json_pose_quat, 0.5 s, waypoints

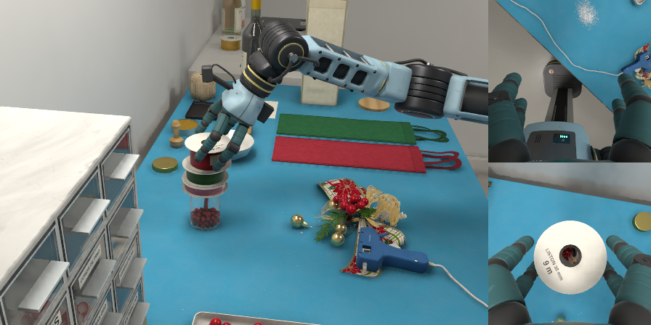R 569 -651 158, 45 -31 -84, -56 -83 1, 86, tips 19 -50 131, 19 52 131, -19 46 132, -19 -45 132. L 443 -73 325, 0 0 -100, 0 -100 0, 112, tips 19 66 131, 19 -66 131, -19 -66 131, -19 66 131. Camera 1066 73 594, -55 -69 -47, -79 61 3
{"right": {"position": [0.569, -0.651, 0.158], "rotation": [0.087, 0.917, -0.278, 0.273], "gripper": 0.086, "thumb": [0.019, -0.050, 0.131], "index": [0.019, 0.052, 0.131], "middle": [-0.019, 0.046, 0.132], "ring": [-0.019, -0.045, 0.132]}, "left": {"position": [0.443, -0.073, 0.325], "rotation": [0.001, -1.000, 0.000, 0.001], "gripper": 0.112, "thumb": [0.019, 0.066, 0.131], "index": [0.019, -0.066, 0.131], "middle": [-0.019, -0.066, 0.131], "ring": [-0.019, 0.066, 0.131]}}

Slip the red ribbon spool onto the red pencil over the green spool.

{"right": {"position": [0.562, -0.645, 0.175], "gripper": 0.105, "thumb": [0.018, -0.060, 0.131], "index": [0.019, 0.060, 0.131], "middle": [-0.019, 0.060, 0.132], "ring": [-0.019, -0.059, 0.132]}}
